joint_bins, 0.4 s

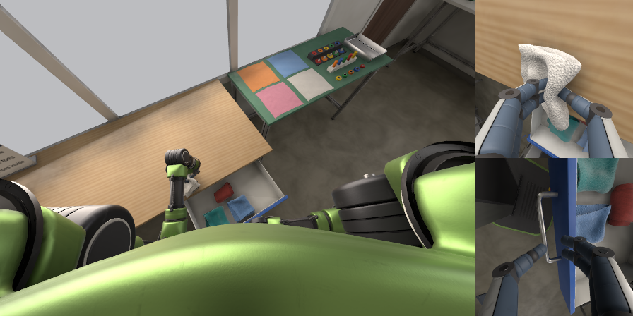R joints -92 -38 122 21 -94 65, 75 -87 798, 26 13 -96, 86 42 30, 22, tips 0 -20 146, 12 19 147, -12 19 147. L joints -2 -14 116 14 -93 125, 357 229 849, -21 34 -92, 47 -79 -39, 7, tips 0 12 144, 12 -12 146, -12 -11 147. Torso joints 680. Base. Head -5 66. Camera 91 -6 1663, 41 -4 -91, -9 -100 0

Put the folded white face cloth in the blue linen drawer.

128 128 128 128 128 128 45 128 128 128 128 128 128 128 128 128 140 125 155 131 102 123 0 128 128 128 128 128 128 128 128 128 128 128 128 128 128 128
